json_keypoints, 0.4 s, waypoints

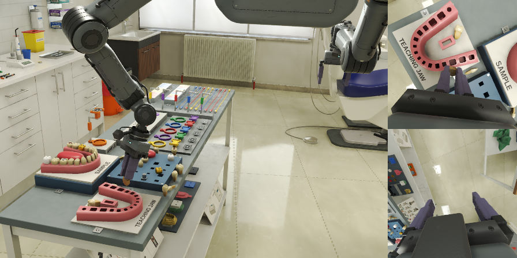R 605 -213 305, 0 0 -100, 0 -100 0, 94. L 14 442 82, -28 21 -94, 60 80 0, 17. Base. Camera -1032 -28 690, 91 22 -37, 24 -97 3
{"right": {"points": [605.2, -212.7, 424.8, 605.2, -155.6, 304.8, 605.2, -269.6, 304.7]}, "left": {"points": [47.8, 416.1, 193.8, 24.9, 456.3, 81.6, 2.9, 427.1, 81.6]}, "base": [0.0, 0.0, 0.000]}

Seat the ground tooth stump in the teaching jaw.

{"right": {"points": [605.2, -212.7, 424.8, 605.2, -155.7, 304.8, 605.2, -269.7, 304.8]}, "left": {"points": [41.7, 444.3, 203.0, 2.2, 471.2, 91.7, -5.9, 438.9, 91.7]}, "base": [-0.3, 0.1, 0.000]}
